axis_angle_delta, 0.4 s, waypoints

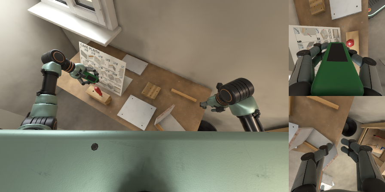R 324 -332 325, 10 -14 -98, -14 -98 13, 21, tips 0 -20 145, 12 18 147, -12 18 147. L 529 326 270, 14 -39 -91, -72 59 -36, 35, tips 0 26 145, 12 -27 146, -12 -26 146. Base. Camera 114 1 908, 42 0 -91, 1 -100 0

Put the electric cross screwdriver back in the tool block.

right position: 0.0 0.0 0.0; gripper: 2.0; thumb: 0.0 0.0 0.0; index: 0.0 0.0 0.0; middle: 0.0 -0.1 0.0
left position: 3.0 4.1 -0.1; rotation: 0.76 0.31 0.57 15.3; gripper: 2.0; thumb: 0.0 -4.2 -2.5; index: 0.0 3.3 -1.3; middle: 0.0 3.4 -1.5
base: 0.0 0.0 0.0
